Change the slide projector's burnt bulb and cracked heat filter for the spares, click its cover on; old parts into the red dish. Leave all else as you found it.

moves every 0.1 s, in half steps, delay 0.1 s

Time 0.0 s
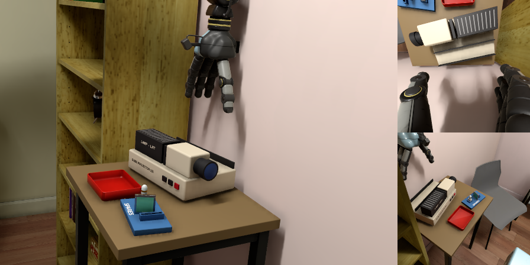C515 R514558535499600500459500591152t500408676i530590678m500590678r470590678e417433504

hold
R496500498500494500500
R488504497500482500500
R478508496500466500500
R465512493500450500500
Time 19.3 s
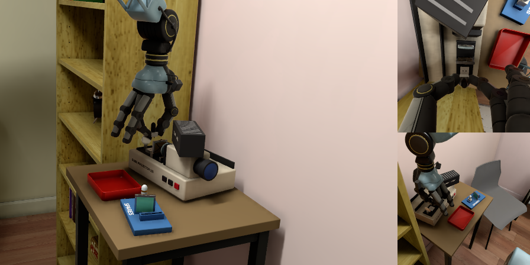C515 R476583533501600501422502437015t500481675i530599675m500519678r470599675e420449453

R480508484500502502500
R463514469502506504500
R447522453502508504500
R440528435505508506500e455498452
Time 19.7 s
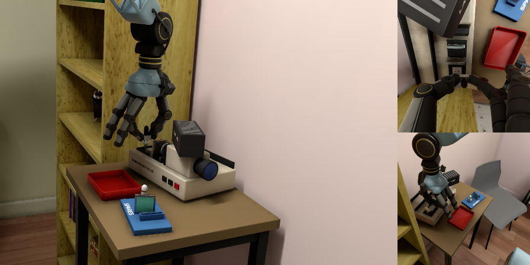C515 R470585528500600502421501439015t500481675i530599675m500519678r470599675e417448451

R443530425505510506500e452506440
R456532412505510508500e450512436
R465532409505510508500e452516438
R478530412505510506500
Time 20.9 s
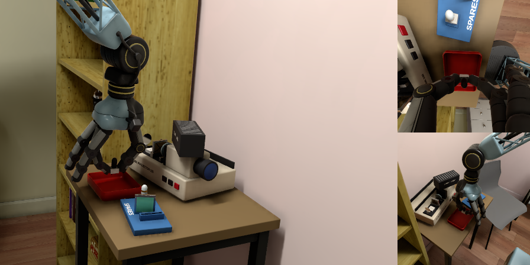C515 R457597495494599509414499449015t500481675i530599675m500519678r470599675e398453428

R505520506500500502500t500517493i500500499m500471487r500500499
R505534506t500506498i500500499m500489497r500500499
R502542504t500499500i500501500m500499500r500501500
R500536502i500501500m500500499r500501500
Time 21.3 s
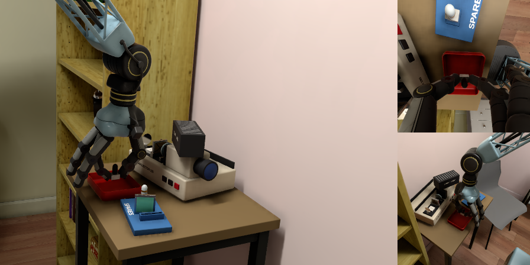C515 R458602496492599509414498449017t500480675i530598675m500520678r470598675e402456428

R500524500t500499500m500500499
Rm500500499
R500502500t500497500m500502500
Rm500503500
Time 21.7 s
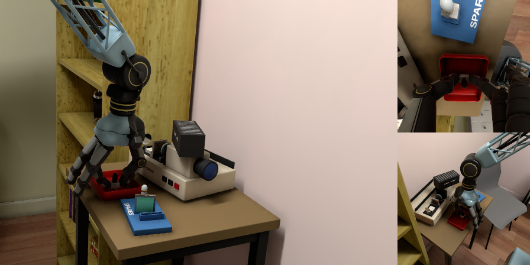C515 R458606496492599509414498450021t500478675i530599675m500522678r470599675e406458428

R500500500t500497500
Ri500509495r500509495
R504494496t500498500i500515491r500515491
R507484491500502498500i500515490r500515490
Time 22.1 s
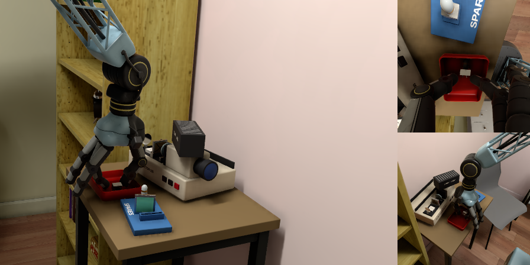C515 R458606496493599509414498449026t500475675i530604673m500524678r470604673e406458428

R518472476498506496500t500495500i500512491m500503500r500512491
R532462459496510496500i500510492m500504500r500510492
R547454445493512495500i500509492m500503500r500509492e465482493
R554452435493514495500i500507494r500507494e465484495
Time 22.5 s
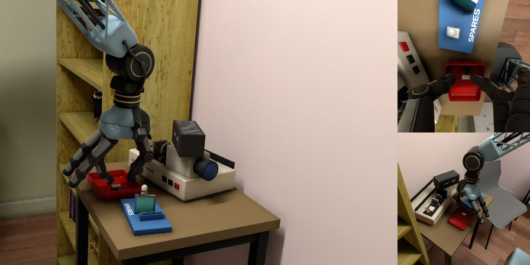C515 R463600490495600507411499454033t500471676i530619662m500527678r470619662e402455428

R554456433493514493500e472484501
R552464437493514493500e480486502
R542476450493510495500e492492503
R527492465496508496500
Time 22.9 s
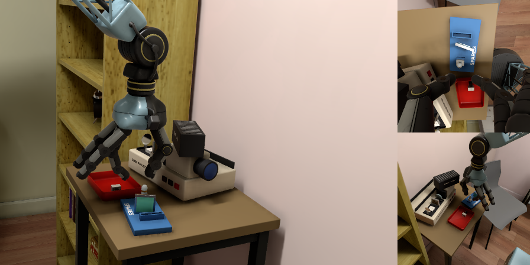C515 R474591476500600503407501463035t500470676i530625657m500528678r470625657e396452427

R514500483496504498500
hold
hold
hold
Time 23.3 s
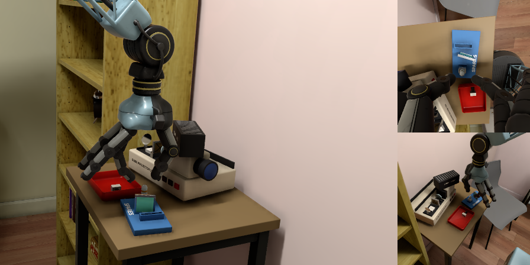C515 R477591473501600501406501465035t500470676i530625657m500528678r470625657e396452427

R502506500504500500500
R506514501506500501500
R506526501508500503500
R506536503508500503500
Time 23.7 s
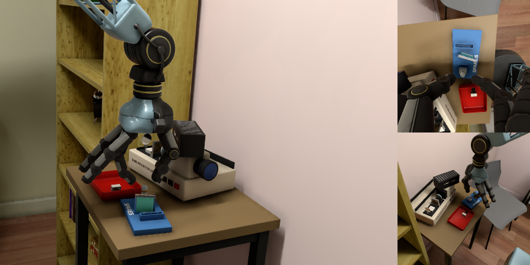C515 R478593473501600503406502465035t500470676i530625657m500528678r470625657e396454426

R504544502506500501500
R502542500t500501500m500498500
R500532500t500504500m500495500
R500520502500500500500m500495500
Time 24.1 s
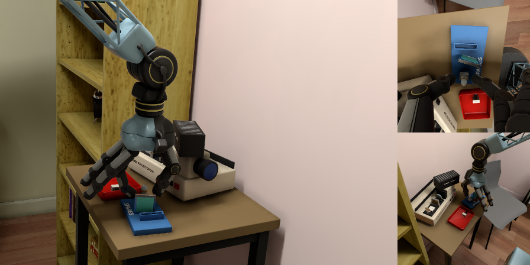C515 R479602473499600507406502465034t500470676i530625657m500527678r470625657e401460422

R500510500t500504500m500495500
Rt500504500m500495500
Rt500504500m500495500
Rt500504501m500495500
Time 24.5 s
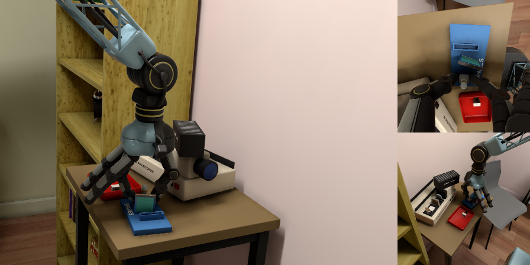C515 R479604473499600507406502465023t500475675i530625657m500521678r470625657e402462421

Rt500504501m500500499
Rt500504500
R500498500t500505498i500499501m500489496r500499501
R498488500t500514494i500493506m500474490r500493506
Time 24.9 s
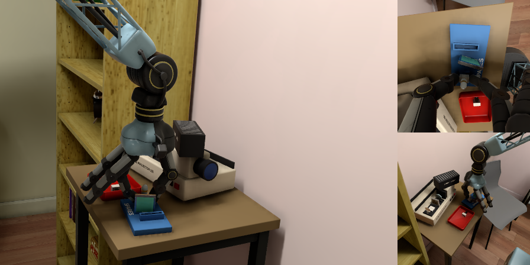C515 R479603473499600507406502465020t500478676i530625657m500522678r470625657e402462421

R496472504t500522489m500462481
R484454520500498500500t500524488i500492506m500462480r500492506
R468442539500494500500t500523489i500492506r500492506e465462517
R456440562500488502500i500492506r500492506
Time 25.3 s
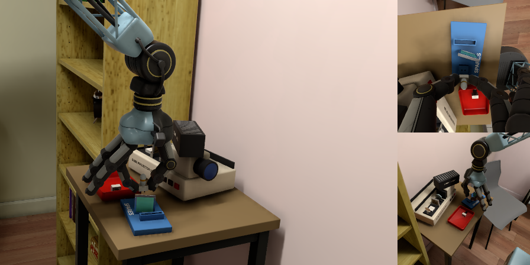C515 R477596476499600507407502464015t500480675i530617663m500519677r470617663e399458423

R449446581500486502500i500492505r500492505
R457454594500484502500i500492505r500492505e495466535
R465460602500484504500i500492505r500492505e513496513
R480466606500484504500i500492505r500492505e535510511
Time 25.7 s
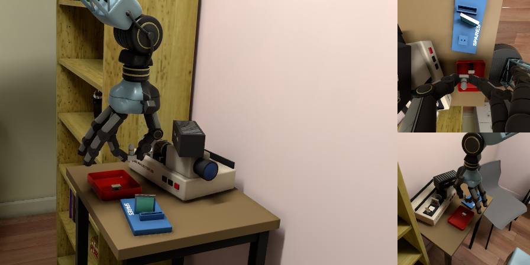C515 R467585493498600506411501455015t500480675i530607670m500519677r470607670e394449430

R496470607500482504500i500492505r500492505e553506527
R514476611500482502500e568506544
R530484610500484502500e579514549
R541494599500484502500e585524548
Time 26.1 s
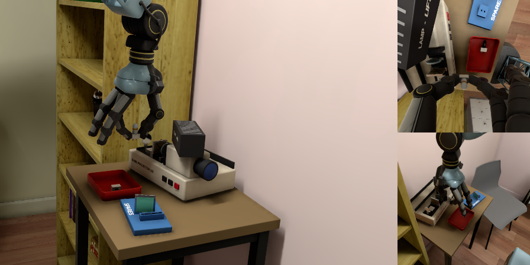C515 R467579516496600505417499444015t500480675i530599675m500519677r470599675e404449436

R546502586500486502500e581528547
R536510559500492500500e559526535
R521516532500496500500e536520519
R509510511
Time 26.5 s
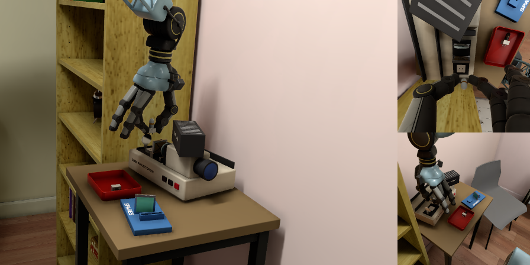C515 R476580532494600503422497438015t500480675i530598676m500519677r470598676e421455446

hold
R500500500
hold
R500502500
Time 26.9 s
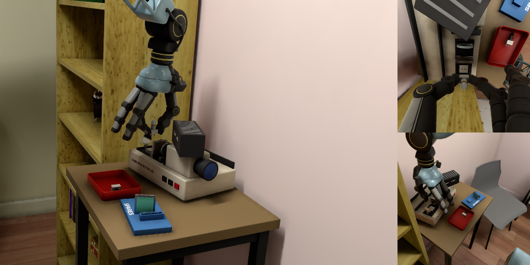C515 R476581532494600504422498437015t500480675i530598676m500519677r470598676e423456447

R500510498502498500500
R500522498
R502536498502500500500
R502542500
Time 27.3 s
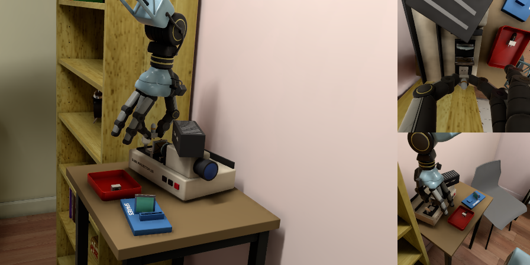C515 R476585532494600505423498437015t500480675i530598676m500519677r470598676e424457446

R500534500
R498522500
R500510500
R500504500
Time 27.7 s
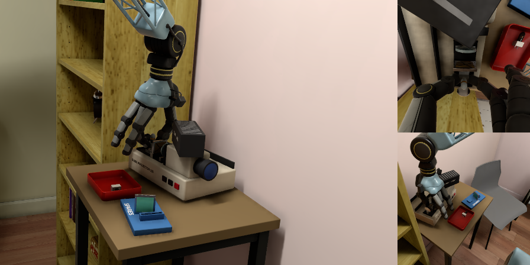C515 R476591532494600505423498437015t500480675i530598676m500519677r470598676e427460446

hold
hold
R500510500
R500520500
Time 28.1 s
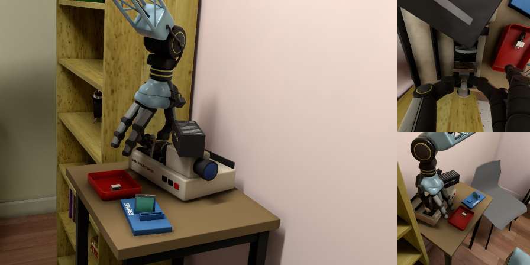C515 R477591532494600505422499437015t500480675i530598676m500519677r470598676e427461446

R500524500
R502526498
R502526498
R502522500
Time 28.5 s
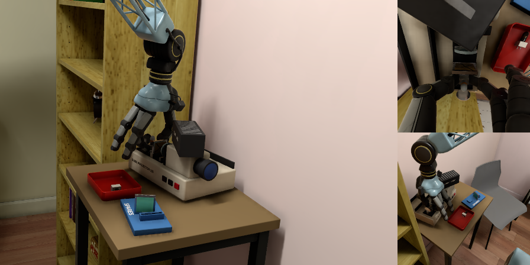C515 R476594532494600505423499437015t500480674i530598676m500518676r470598676e429461447

R502508500
R502494500
R502490500
R502488500
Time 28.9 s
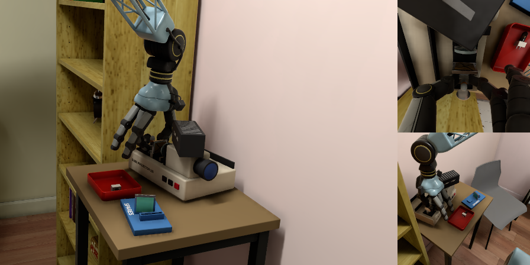C515 R476593532494600505422498437015t500480675i530598676m500518677r470598676e428461447

R502488500
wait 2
R502494500t500512496m500480492
R500498500t500499500m500499500
Rm500501500
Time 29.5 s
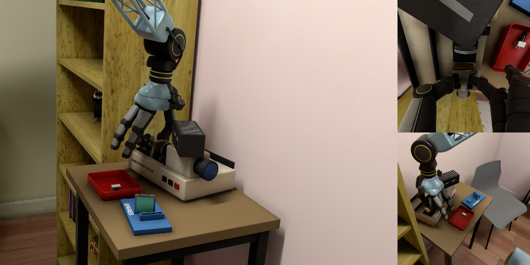C515 R476593532494600505423498437016t500479675i530598676m500518678r470598676e428461447

hold
R500500500t500500499m500500499
Rt500499499m500500499
Rt500495500i500502499m500504500r500502499
Rt500492500i500514492m500508500r500514492
Rt500493501i500516490r500516490
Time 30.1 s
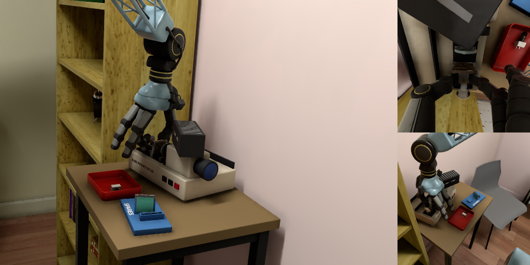C515 R476593532494600505422499437022t500476675i530598675m500522678r470598675e428461447

R500496500t500496501i500514491m500504500r500514491
R500488500i500511492r500511492
R502474498t500496500i500511491m500503500r500511491e489494493
R507462491498500498500t500493500m500507500e481486492
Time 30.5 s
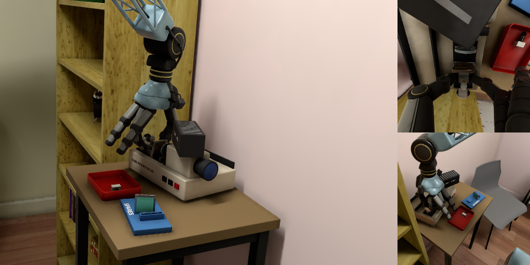C515 R476591532494600505422499437035t500470676i530616664m500528678r470616664e427460447

R514454483495500494500t500490500m500510500
R522452476493500493500t500491500i500505496m500509500r500505496
R524458474493500493500
R518474478495500494500
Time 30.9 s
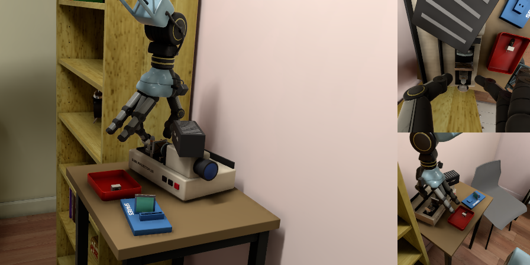C515 R479582529497600502423499437052t500461676i530621660m500537678r470621660e422455446

R511486487
hold
hold
hold
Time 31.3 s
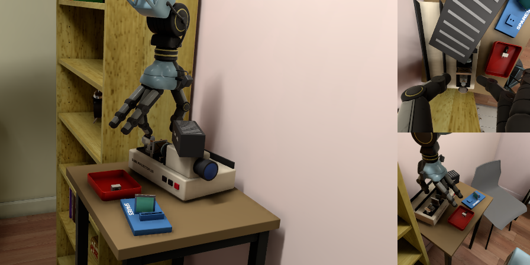C515 R482578526500600500423500437058t500458676i530625657m500539678r470625657e419453446

R498508500
R498518500
R500532502
R500542502t500502500m500499500
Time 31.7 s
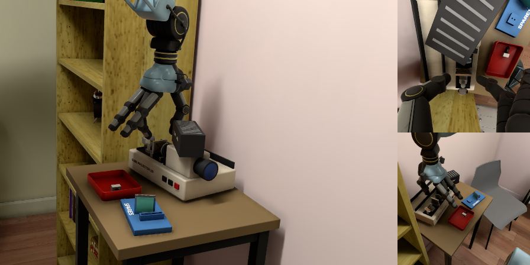C515 R482581526500600500422500437058t500458676i530625657m500539678r470625657e420454446

R500538500t500505500m500495500
R500524500
R500510500t500505500m500495500
Rt500505500m500495500
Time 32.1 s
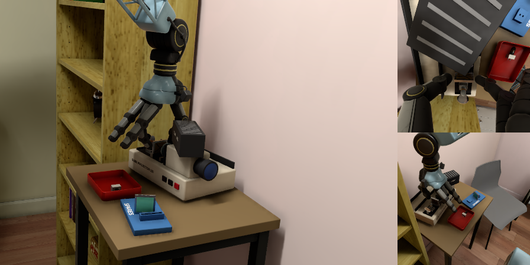C515 R482588526500600500423500437050t500462676i530625657m500535678r470625657e424457447

R500500500t500505500m500495500
Rt500505500m500496500
Rt500505500m500501500
Rt500504499i500499501m500494499r500499501
R500498500t500513496i500496504m500478493r500496504
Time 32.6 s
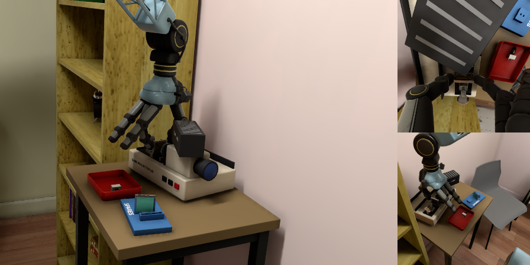C515 R482588526500600500422500437042t500467676i530625657m500532678r470625657e424457447

R500490500t500521492i500493506m500464486r500493506
R498478500t500524491i500491507m500461484r500491507
R498462500t500525491i500491507m500461484r500491507
R493454495i500494505r500494505
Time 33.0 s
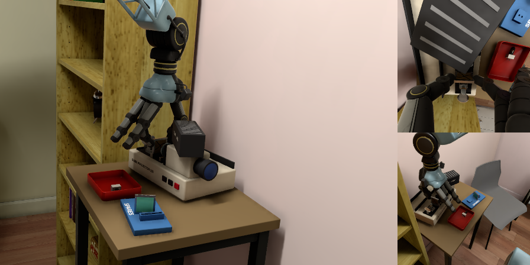C515 R482586526500600500423500437037t500469675i530616664m500530677r470616664e423456447

R474464482504500504500i500497502r500497502e463488471
R451482468509498507500e455500450
R434502456511498511500i500498501r500498501e450510434
R423518451513498513500i500497502r500497502
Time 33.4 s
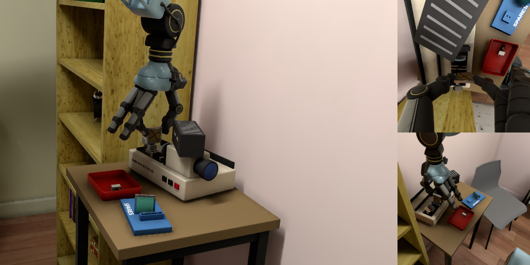C515 R476579522498600503423500436037t500469675i530609670m500530677r470609670e415452442

R419532449513500515500i500496502r500496502
R421540449513500513500
R432546456511498511500e468564415
R444546465509498509500i500496502r500496502e480576417
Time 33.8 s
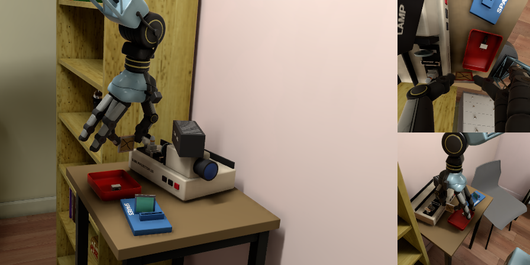C515 R460585512489599512423500436037t500469675i530604672m500530677r470604672e404457427

R466540477507500507500i500495503r500495503e493564442
R483530492e503542470
R494516501500500502500e507524487
hold
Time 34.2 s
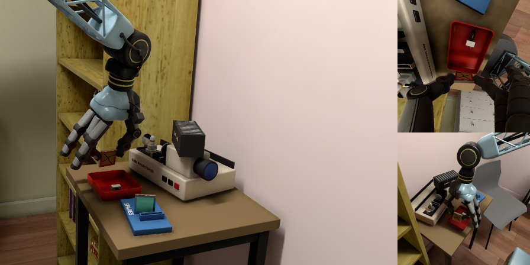C515 R451593507485597517423500436037t500469675i530600674m500530677r470600674e401470414

R500498500
hold
R500502500
R502508500
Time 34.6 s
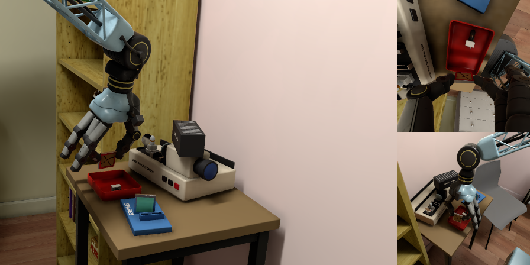C515 R451593507484597517424499436037t500469675i530599675m500530677r470599675e401471413

R504518502498502498500t500519494m500470489
R504530502t500506498m500489497
R502538500t500499500m500500501
R500534498500500498500m500501500
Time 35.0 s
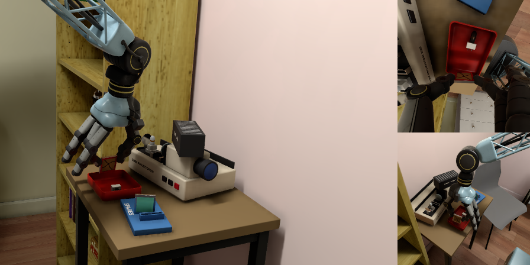C515 R452597507485597517423499436038t500469675i530599675m500530678r470599675e404472414

R500522500
Rt500499500m500500499
R500502500t500497500m500502500
Rt500496500m500503500
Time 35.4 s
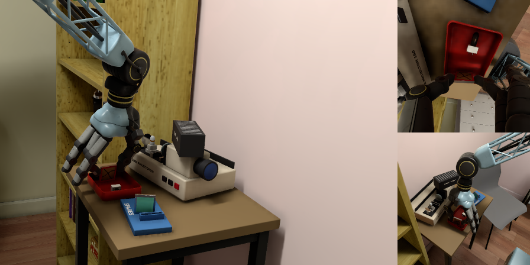C515 R452602507486598517423500436042t500467675i530599675m500533678r470599675e406474414

hold
Ri500510494m500501500r500510494
R504496496500502500500t500498500i500514491r500514491
R507490487498504498500i500515491r500515491
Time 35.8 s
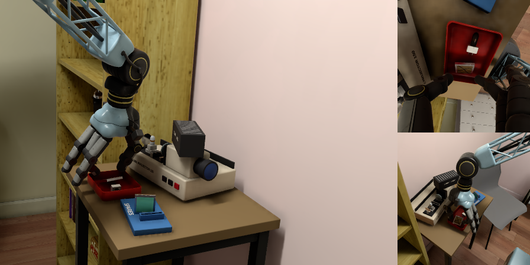C515 R452602507486598517423500436048t500464675i530601674m500535678r470601674e406474415

R517484470498510498500t500496500i500514490m500504500r500514490
R530480451496518496500t500495500i500512490r500512490
R542478434491526495500i500509493r500509493e459474494
R549476423489530493500m500502500
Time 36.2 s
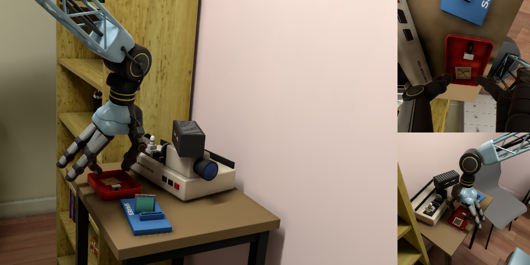C515 R456599501489598516418500442054t500461675i530619662m500538678r470619662e402471414

R552478417489530493500r500503498
R552480415489530495500i500501499
R552480417487532495500
R553480419487532495500e487478511
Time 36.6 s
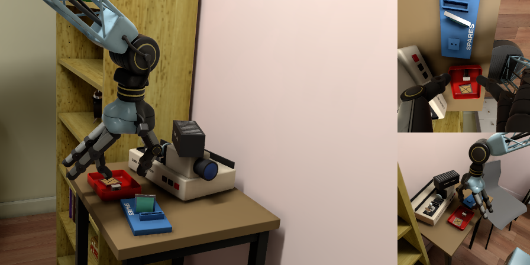C515 R467595484496599510408500462057t500459675i530624657m500539678r470624657e394465414

R551482421487530495500
R547486427490526497500r500502498
R537488446492520499500
R523492464494514499500
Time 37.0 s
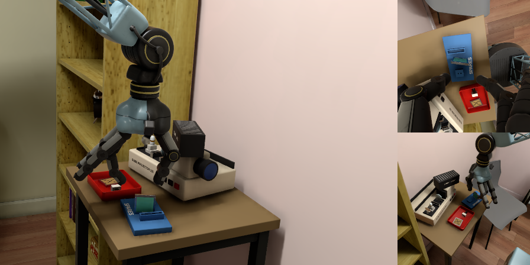C515 R477591467499600503401500483058t500458675i530625657m500539678r470623659e392462416

R510496481496508498500
R503498494
hold
hold
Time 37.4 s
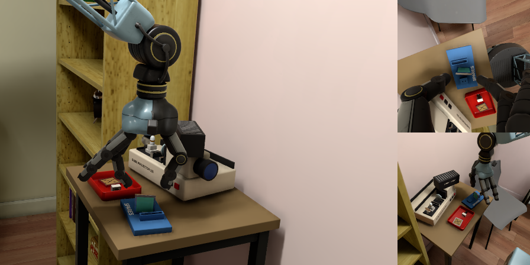C515 R481590462500600501401500490058t500458675i530625657m500539678r470623659e392460417

R498502502
R500508502
R500518500
R500532500e515518493
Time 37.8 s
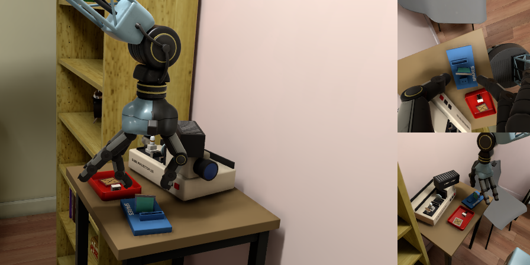C515 R480591462500600500401500490058t500458675i530625657m500539678r470623659e393461417

R500540500t500501500m500499500r500502498e517522490
R500536500t500504500m500495500e518520494
R500524500e512512497
R500510502t500504500m500495500e506506499
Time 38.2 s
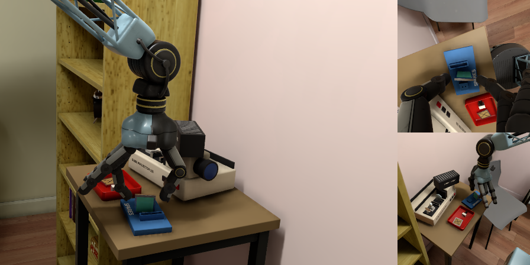C515 R481598462500600500401500490056t500459675i530625657m500538678r470622659e396465416

R500504500t500504500m500495500e502502500
Rt500504500m500495500e502500500
Rt500504500m500495500
Rt500504500m500495500
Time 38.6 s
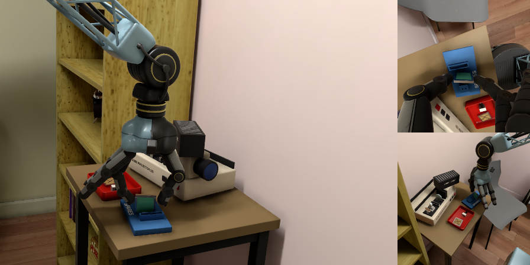C515 R481600462500600500401500490045t500464676i530625657m500532678r470622660e397465415

Rt500499500m500499500
R500498502t500508498i500497503m500486496r500501499
R498490502t500518495i500493506m500472490r500498502
R495478509498498500500t500526491i500493506m500463483r500494505
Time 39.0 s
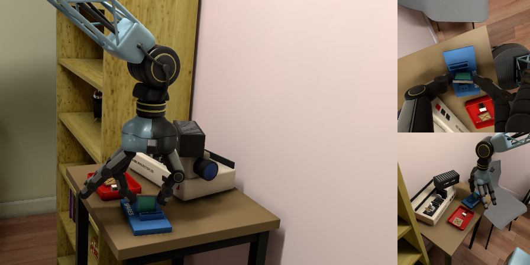C515 R481600462500600500401500490039t500465675i530624658m500528678r470621660e397465415

R482464526498494500500i500492506m500464484r500492506
R470456545500488500500t500526491i500492506m500463484r500492506e477470516
R462452564500484500500i500492506r500494504e478468518
R461450576500480502500i500492505r500498501
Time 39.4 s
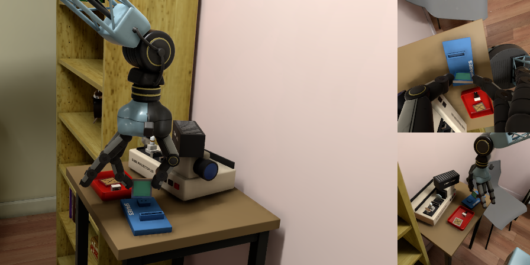C515 R476592469500600499401500484037t500467675i530614666m500527677r470609669e394460418

R466452588500478502500i500492505
R473454593500476502500i500492505r500502498
R481456596500476502500i500492505
R493460597500474502500e529490527
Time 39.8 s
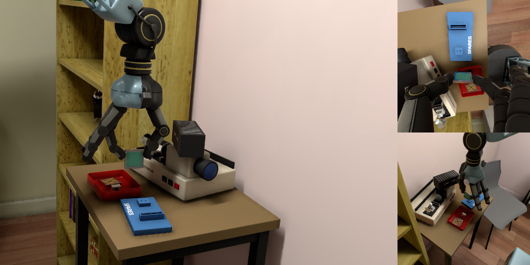C515 R469582487500600499405499468037t500467675i530604672m500527677r470603673e393452425

R507464600502474502500
R519468599502474502500
R531474598500474502500
R541480595500476500500
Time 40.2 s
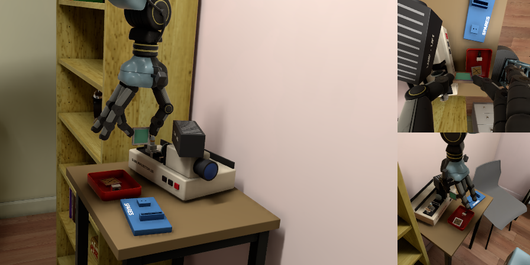C515 R472574508499600499413499450037t500467675i530599675m500527677r470602674e401451432

R546494584500478500500
R543508570500482500500
R530520545500488500500
R516522521
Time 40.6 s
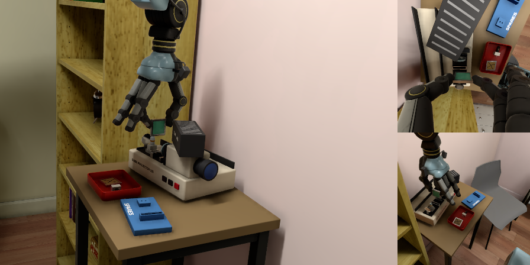C515 R481574524499600498422497438037t500467675i530599675m500527677r470602674e417455442

R505514506
R500504500502500498500
hold
hold
